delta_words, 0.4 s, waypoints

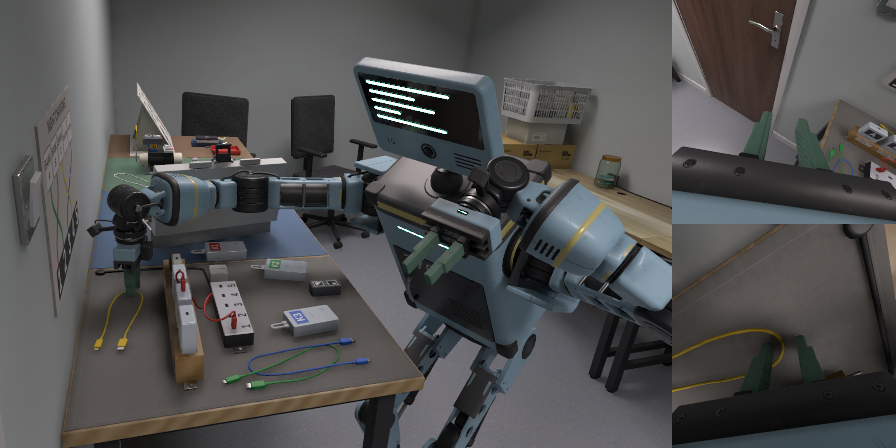R -416 617 1099, 0 100 1, -9 -1 100, 30. L 154 319 691, -64 50 -59, -68 0 74, 30. Base. Camera 630, 3 35 93, 100 -9 0

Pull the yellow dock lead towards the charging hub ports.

R down 4 tipaway 0 B500500500
